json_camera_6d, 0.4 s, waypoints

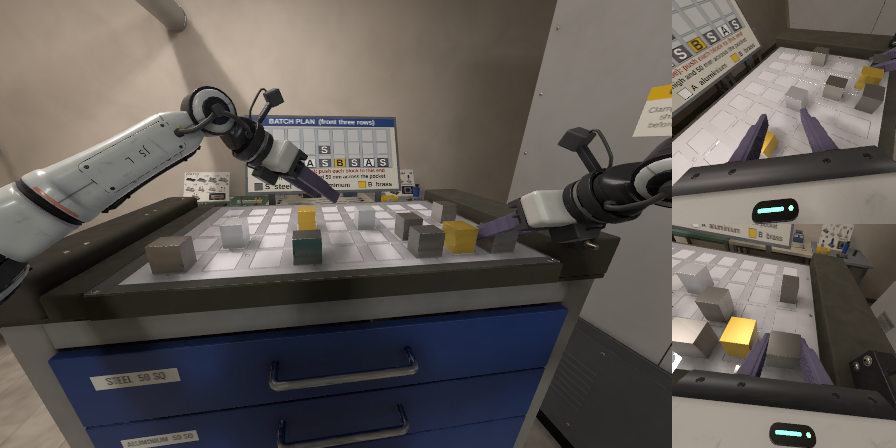R 320 20 467, -10 29 95, 99 -4 12, 50. L -30 -69 517, 60 35 72, 69 24 -69, 60. Base. Head 2 19. Camera 447, 0 -95 -33
{"right": {"position": [0.320, 0.020, 0.467], "rotation": [-0.074, -0.958, 0.279, 0.992, -0.042, 0.117], "gripper": 0.050}, "left": {"position": [-0.030, -0.069, 0.517], "rotation": [0.416, -0.904, 0.100, 0.686, 0.240, -0.687], "gripper": 0.060}, "base": [0.000, 0.000, 0.000], "head": [0.028, 0.331]}

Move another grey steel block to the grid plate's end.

{"right": {"position": [0.319, 0.022, 0.466], "rotation": [-0.074, -0.956, 0.284, 0.992, -0.042, 0.117], "gripper": 0.065}, "left": {"position": [-0.031, -0.069, 0.516], "rotation": [0.416, -0.904, 0.099, 0.686, 0.240, -0.687], "gripper": 0.060}, "base": [0.000, 0.000, 0.000], "head": [0.026, 0.332]}
